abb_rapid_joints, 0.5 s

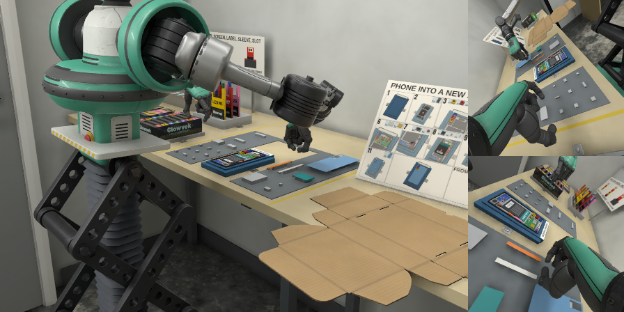R joints 62 41 -70 78 100 -62 -61, 515 -127 48, 0 0 -100, 8 100 0, 2, tips 18 35 106, 19 60 108, 6 43 74, -10 40 66, -21 39 60. L joints 97 76 -112 108 120 -49 -65, 410 248 97, 1 0 -100, -18 98 0, 40, tips 15 -10 115, 15 -85 116, 7 -44 74, -9 -40 65, -21 -39 59. Torso joints 305. Base. Camera -533 -1125 522, 59 74 -32, 78 -63 -1
T_ROB_R: MoveAbsJ [62.4,41.2,-70.2,78.2,99.9,-62.3,-61.4], vmax, fine, tool0;
T_ROB_R: g_MoveTo 1.9;
T_ROB_R: Set_thumb [17.6,34.6,106.5];
T_ROB_R: Set_index [18.6,59.5,107.6];
T_ROB_R: Set_middle [6.3,43.4,74.4];
T_ROB_R: Set_ring [-9.8,40.3,66.1];
T_ROB_R: Set_little [-21.2,38.9,59.6];
T_ROB_L: MoveAbsJ [96.8,75.5,-112.5,107.8,119.6,-49.2,-65.0], vmax, fine, tool0;
T_ROB_L: g_MoveTo 39.6;
T_ROB_L: Set_thumb [15.2,-9.6,115.3];
T_ROB_L: Set_index [14.9,-84.6,116.0];
T_ROB_L: Set_middle [6.7,-43.8,73.7];
T_ROB_L: Set_ring [-9.5,-40.4,65.4];
T_ROB_L: Set_little [-21.1,-38.9,59.2];
Set_torso [305.2];
Set_base [0.0,0.0,0.0];

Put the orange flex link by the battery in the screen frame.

T_ROB_R: MoveAbsJ [60.9,36.4,-71.2,74.6,98.1,-60.5,-62.4], vmax, fine, tool0;
T_ROB_R: Set_thumb [17.7,34.4,106.6];
T_ROB_R: Set_index [18.5,59.6,107.7];
T_ROB_R: Set_middle [6.3,43.4,74.5];
T_ROB_R: Set_ring [-9.9,40.1,65.3];
T_ROB_R: Set_little [-21.0,39.0,59.7];
T_ROB_L: MoveAbsJ [96.8,75.3,-112.5,107.7,119.4,-49.2,-64.7], vmax, fine, tool0;
T_ROB_L: g_MoveTo 39.7;
T_ROB_L: Set_thumb [15.0,-8.9,115.3];
T_ROB_L: Set_middle [6.7,-43.8,73.8];
T_ROB_L: Set_ring [-9.5,-40.5,65.2];
T_ROB_L: Set_little [-20.9,-38.9,59.3];
